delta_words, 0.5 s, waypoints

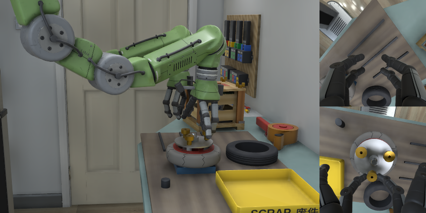R 123 317 1104, -7 100 -1, -27 -1 96, 126, tips 19 -99 131, 18 104 128, -18 16 147, -18 -21 149. L 71 323 1331, -1 100 0, 63 0 77, 39, tips 18 28 147, 18 -27 146, -18 -27 147, -18 27 146. Base. Camera 442, 0 22 98, 100 -1 0

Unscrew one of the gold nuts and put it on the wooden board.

R right 14 near 16 ccw 70t500500500i500501499m500487496r500505499 L near 1 open 1t500500500i500499500m500499500r500500500 B500499500
